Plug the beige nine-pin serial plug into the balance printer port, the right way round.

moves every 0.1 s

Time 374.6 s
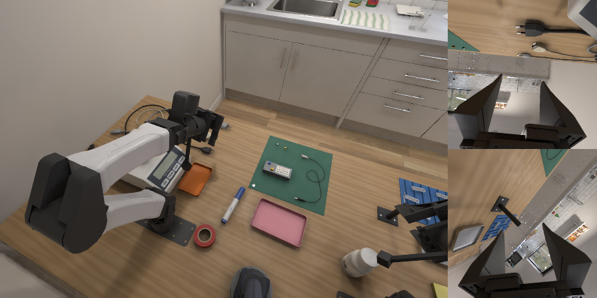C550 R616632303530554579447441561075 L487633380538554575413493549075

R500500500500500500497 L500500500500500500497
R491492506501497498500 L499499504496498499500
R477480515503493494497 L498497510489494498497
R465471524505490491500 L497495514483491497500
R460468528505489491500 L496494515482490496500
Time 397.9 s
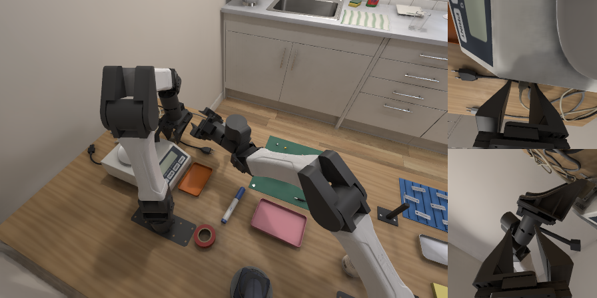C550 R476621388423489563443558442045 L453652385504600509409500541038

L500494503501499500505
L501483506502499500500
L502470507503500500506
L496460505505500496500
L489456500507501491506
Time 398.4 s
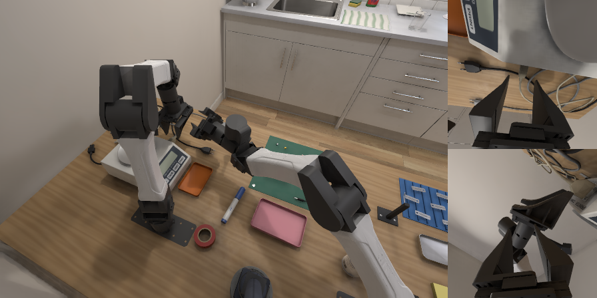C550 R476621388423489563443558442045 L452643387505599511409500541049

L483461496509501487500
L479469494509501486505
R498503501 L479475495509501486500
L482479496508501488500
L488484498506500492500
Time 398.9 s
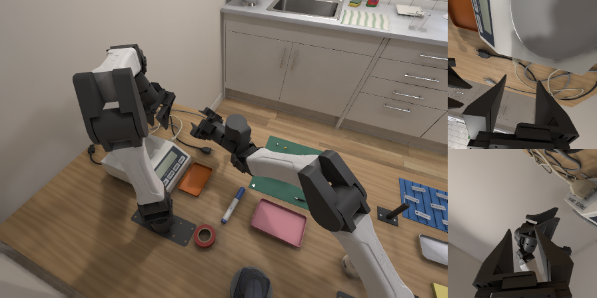C550 R476621388423489563443558442045 L444630385527594522411515543060

hold
hold
hold
hold
hold
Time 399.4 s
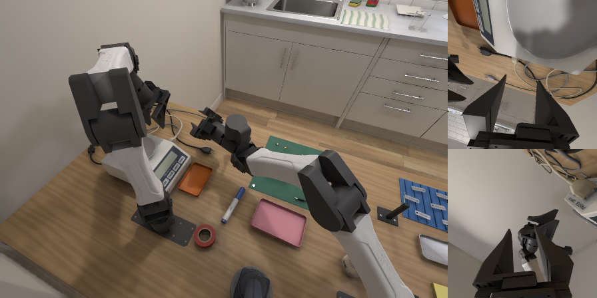C550 R476621388423489563443558442045 L442629384530592524411517543060

hold
hold
hold
hold
hold
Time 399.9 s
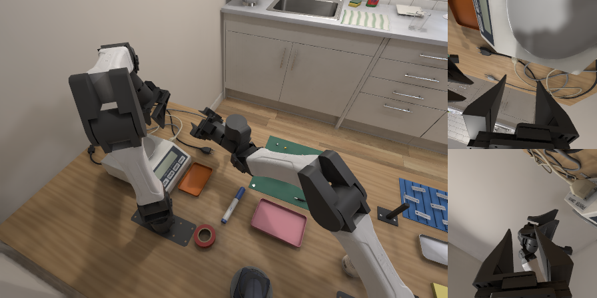C550 R476621388423489563443558442045 L442629384530592524411517543060

done
